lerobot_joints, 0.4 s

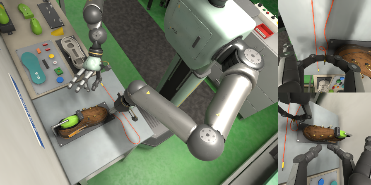R joints 51 51 -56 124 -58 -24 124, 524 -73 991, 42 55 -73, 83 10 55, 13, tips 0 -16 145, 23 103 129, 0 14 147, -23 103 129. L joints 91 28 -111 115 -58 -12 -6, 437 40 886, 7 -21 -98, 100 2 7, 0, tips 0 11 129, 23 -91 139, 0 -7 130, -23 -90 139. Torso joints 779. Base. Camera 713 323 1779, -41 -30 -86, -82 54 20
{"right_j1.pos": 50.6, "right_j2.pos": 51.2, "right_j3.pos": -56.2, "right_j4.pos": 123.5, "right_j5.pos": -57.7, "right_j6.pos": -23.7, "right_j7.pos": 123.7, "right_grip.pos": 10, "right_thumb_x.pos": 0.0, "right_thumb_y.pos": -16.2, "right_thumb_z.pos": 144.8, "right_index_x.pos": 23.0, "right_index_y.pos": 102.6, "right_index_z.pos": 128.8, "right_middle_x.pos": 0.0, "right_middle_y.pos": 14.2, "right_middle_z.pos": 146.8, "right_ring_x.pos": -23.0, "right_ring_y.pos": 102.6, "right_ring_z.pos": 128.8, "left_j1.pos": 90.5, "left_j2.pos": 27.8, "left_j3.pos": -111.2, "left_j4.pos": 115.4, "left_j5.pos": -58.0, "left_j6.pos": -11.5, "left_j7.pos": -5.7, "left_grip.pos": 0, "left_thumb_x.pos": 0.0, "left_thumb_y.pos": 10.9, "left_thumb_z.pos": 128.9, "left_index_x.pos": 23.0, "left_index_y.pos": -90.8, "left_index_z.pos": 138.7, "left_middle_x.pos": 0.0, "left_middle_y.pos": -6.8, "left_middle_z.pos": 130.4, "left_ring_x.pos": -23.0, "left_ring_y.pos": -89.6, "left_ring_z.pos": 139.1, "t1.pos": 778.9, "forward.pos": 0.0, "left.pos": 0.0, "turn_left.pos": 0.0}

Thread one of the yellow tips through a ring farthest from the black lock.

{"right_j1.pos": 57.5, "right_j2.pos": 37.2, "right_j3.pos": -66.4, "right_j4.pos": 125.9, "right_j5.pos": -72.8, "right_j6.pos": -43.1, "right_j7.pos": 141.0, "right_grip.pos": 11, "right_thumb_x.pos": 0.0, "right_thumb_y.pos": -16.2, "right_thumb_z.pos": 144.9, "right_index_x.pos": 23.0, "right_index_y.pos": 102.7, "right_index_z.pos": 128.7, "right_middle_x.pos": 0.0, "right_middle_y.pos": 14.5, "right_middle_z.pos": 146.9, "right_ring_x.pos": -23.0, "right_ring_y.pos": 102.7, "right_ring_z.pos": 128.7, "left_j1.pos": 86.0, "left_j2.pos": 48.9, "left_j3.pos": -112.1, "left_j4.pos": 116.7, "left_j5.pos": -37.3, "left_j6.pos": -7.1, "left_j7.pos": -35.4, "left_grip.pos": 0, "left_thumb_x.pos": 0.0, "left_thumb_y.pos": 8.9, "left_thumb_z.pos": 127.9, "left_index_x.pos": 23.0, "left_index_y.pos": -95.3, "left_index_z.pos": 134.8, "left_middle_x.pos": 0.0, "left_middle_y.pos": -2.0, "left_middle_z.pos": 127.5, "left_ring_x.pos": -23.0, "left_ring_y.pos": -89.5, "left_ring_z.pos": 139.1, "t1.pos": 778.3, "forward.pos": 0.1, "left.pos": 0.0, "turn_left.pos": 0.0}
